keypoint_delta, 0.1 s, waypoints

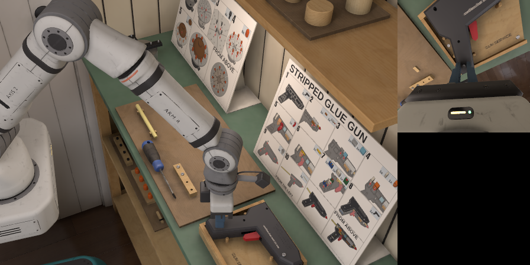R 49 961 713, 0 100 0, 0 0 -100, 14. Base. Camera 1035, 0 69 72, 100 0 0

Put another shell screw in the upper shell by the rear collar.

R500485505496500500504500500 B499500500
